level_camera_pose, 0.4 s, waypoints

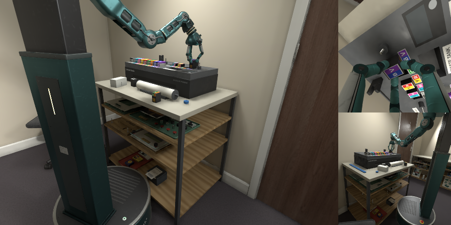R 154 124 1168, 5 100 8, -97 2 24, 30, tips 0 -23 152, 19 11 151, -22 12 152. Base. Camera 1107, 1 38 92, 100 -2 0
R538531542505600508403502524030t500500500i500500500m500500500 B500500500

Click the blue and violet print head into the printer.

R539533543502600500403502524015t499516493i486491493m516485490
